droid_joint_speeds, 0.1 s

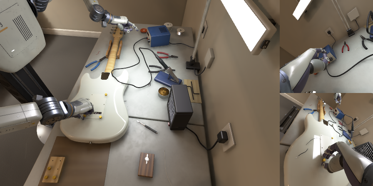R joints 108 49 -137 117 108 -21 -31, 439 -137 82, 0 0 -100, 22 97 0, 17, tips 15 31 125, 24 63 125, 6 63 126, -10 40 66, -22 39 59. L joints 46 98 -77 135 5 -63 105, 429 465 138, 32 20 -93, -79 -48 -37, 0, tips 33 -78 94, 29 -110 121, 5 -40 64, -10 -37 59, -22 -37 54. Torso joints 639. Base. Camera 791 -405 716, -19 58 -79, 95 31 0

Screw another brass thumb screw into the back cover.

[-0.60, 0.04, 0.88, -0.34, 0.41, -1.00, -1.20, 0.82, 0.000, 0.000, 0.000, 0.000, 0.000, 0.000, 0.000, 0.000, 0.000, 0.000, 0.000, 0.000, 0.000, 0.000, 0.000, 0.02, 0.04, 0.02, 0.01, 0.05, 0.03, -0.03, 1.00, 0.000, 0.000, 0.000, 0.000, 0.000, 0.000, 0.000, 0.000, 0.000, 0.000, 0.000, 0.000, 0.000, 0.000, 0.000, -0.016, 0.000, 0.000, 0.00]
